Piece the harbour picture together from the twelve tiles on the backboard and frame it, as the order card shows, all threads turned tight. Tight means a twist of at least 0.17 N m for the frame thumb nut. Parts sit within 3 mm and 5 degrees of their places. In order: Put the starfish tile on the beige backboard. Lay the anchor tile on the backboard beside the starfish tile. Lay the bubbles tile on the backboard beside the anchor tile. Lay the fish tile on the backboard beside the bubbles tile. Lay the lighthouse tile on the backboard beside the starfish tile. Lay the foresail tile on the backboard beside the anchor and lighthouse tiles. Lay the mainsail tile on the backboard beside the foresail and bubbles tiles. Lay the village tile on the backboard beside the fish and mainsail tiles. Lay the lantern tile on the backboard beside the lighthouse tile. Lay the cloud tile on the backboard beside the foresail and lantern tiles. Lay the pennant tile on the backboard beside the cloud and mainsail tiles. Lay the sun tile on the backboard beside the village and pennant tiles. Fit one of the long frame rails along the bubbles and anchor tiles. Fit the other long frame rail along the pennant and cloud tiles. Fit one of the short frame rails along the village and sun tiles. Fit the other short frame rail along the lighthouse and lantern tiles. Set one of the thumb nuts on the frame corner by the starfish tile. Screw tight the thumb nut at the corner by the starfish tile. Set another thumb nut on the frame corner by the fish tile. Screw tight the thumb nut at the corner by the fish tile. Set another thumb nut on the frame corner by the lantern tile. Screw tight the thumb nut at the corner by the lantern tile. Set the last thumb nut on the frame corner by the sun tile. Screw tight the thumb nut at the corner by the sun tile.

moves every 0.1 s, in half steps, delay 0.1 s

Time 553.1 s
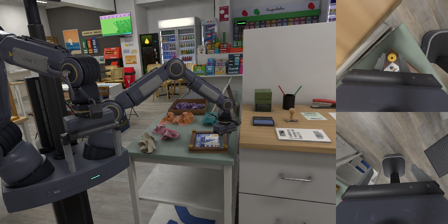C517 R451576383500600500420500441110e380495409 L565641528500600500416500446034e504534515

L497498501500392500500
L497498501500392500500
L497498501500392500500
L497498501500392500500
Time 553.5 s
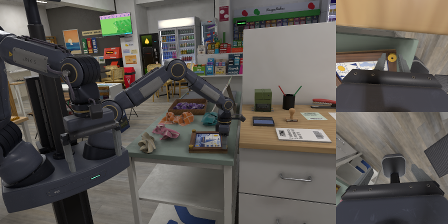C517 R451576383500600500420500441110e380495409 L565641528500600500489500401034e506534509

L497498501500392500500
L497498501499396502500
L496498499499394502500
L497498501500394500500
